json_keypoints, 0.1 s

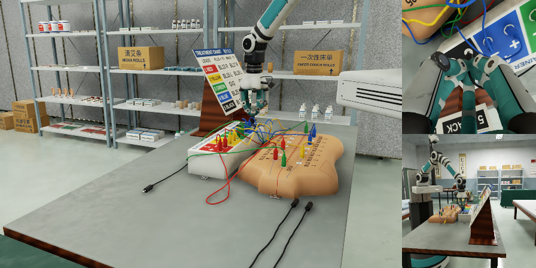R 628 190 137, 0 0 -100, 66 75 0, 0, tips 0 -9 143, 9 -3 145, 5 4 145, -3 4 144, -6 -4 145. Base. Camera -458 756 395, 91 -30 -27, -32 -95 -1
{"arm": {"points": [628.6, 189.7, 257.2, 621.7, 182.3, 137.2, 634.9, 197.3, 137.2], "thumb": [0.0, -9.3, 142.6], "index": [8.8, -2.8, 145.2], "middle": [5.2, 3.8, 144.6], "ring": [-2.9, 3.7, 143.9], "little": [-6.2, -3.7, 145.5]}, "base": [0.0, 0.0, 0.000]}

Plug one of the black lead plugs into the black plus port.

{"arm": {"points": [629.9, 189.8, 254.7, 613.4, 171.3, 134.7, 645.8, 208.4, 134.7], "thumb": [0.0, 10.7, 127.4], "index": [-25.5, 7.8, 112.7], "middle": [-16.8, -23.4, 113.0], "ring": [16.8, -23.3, 112.9], "little": [28.0, 9.8, 112.0]}}
